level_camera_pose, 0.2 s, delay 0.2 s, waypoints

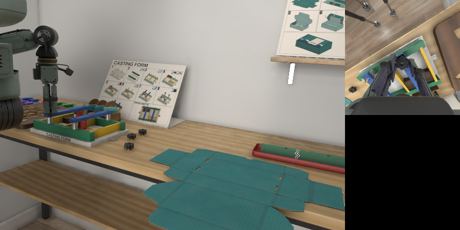R -433 218 1004, 0 100 0, -53 0 85, 31. Base. Camera 1173, 1 22 98, 100 -6 0
R392554501500600500447500585031 B500500500

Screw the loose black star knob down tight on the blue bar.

R392554501501600500450501587042 B500501500
